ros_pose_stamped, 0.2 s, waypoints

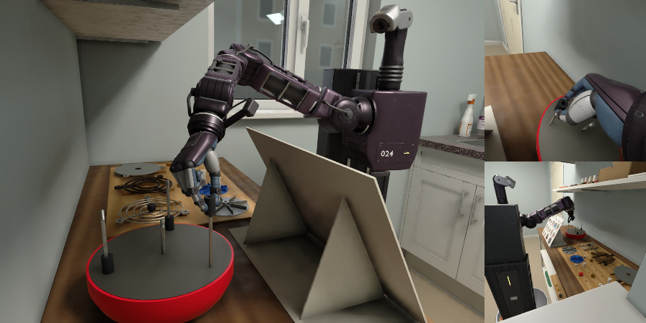R 424 -565 184, 28 24 -93, 65 -76 0, 6, tips 13 26 104, 13 50 105, 6 38 52, -9 36 47, -18 35 42. Base. Camera 891 -608 375, -95 20 -25, 20 98 2
pose: {position: {x: 0.4244, y: -0.5647, z: 0.1843}, orientation: {x: -0.922, y: -0.338, z: -0.177, w: 0.065}}
gripper: {position: 0.0061}
thumb: {thumb_x: 0.0131, thumb_y: 0.0255, thumb_z: 0.1040}
index: {index_x: 0.0131, index_y: 0.0501, index_z: 0.1049}
middle: {middle_x: 0.0059, middle_y: 0.0384, middle_z: 0.0523}
ring: {ring_x: -0.0087, ring_y: 0.0360, ring_z: 0.0471}
little: {little_x: -0.0182, little_y: 0.0347, little_z: 0.0425}
base: {forward: 0.0000, left: 0.0000, turn_left: 0.000}

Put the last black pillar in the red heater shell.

pose: {position: {x: 0.4243, y: -0.5636, z: 0.1529}, orientation: {x: -0.922, y: -0.337, z: -0.177, w: 0.069}}
gripper: {position: 0.0000}
thumb: {thumb_x: 0.0148, thumb_y: 0.0370, thumb_z: 0.1010}
index: {index_x: 0.0146, index_y: 0.0392, index_z: 0.1010}
middle: {middle_x: 0.0058, middle_y: 0.0369, middle_z: 0.0535}
ring: {ring_x: -0.0081, ring_y: 0.0345, ring_z: 0.0475}
little: {little_x: -0.0179, little_y: 0.0347, little_z: 0.0424}
base: {forward: 0.0000, left: 0.0002, turn_left: 0.000}
